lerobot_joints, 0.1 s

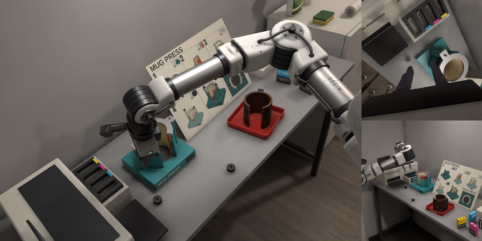R joints 4 109 -94 100 -89 79 7, 647 396 186, 27 10 -96, 96 0 27, 44. Torso joints 619. Base. Camera 43 439 816, 72 -20 -66, -36 -93 -12
{"j1.pos": 3.7, "j2.pos": 108.7, "j3.pos": -93.9, "j4.pos": 100.4, "j5.pos": -88.8, "j6.pos": 78.7, "j7.pos": 6.8, "grip.pos": 40, "t1.pos": 619.3, "forward.pos": 0.0, "left.pos": 0.0, "turn_left.pos": 0.0}

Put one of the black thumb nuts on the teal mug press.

{"j1.pos": 1.8, "j2.pos": 104.4, "j3.pos": -95.2, "j4.pos": 97.8, "j5.pos": -84.3, "j6.pos": 80.8, "j7.pos": -15.1, "grip.pos": 40, "t1.pos": 619.2, "forward.pos": -0.1, "left.pos": 0.0, "turn_left.pos": 0.0}
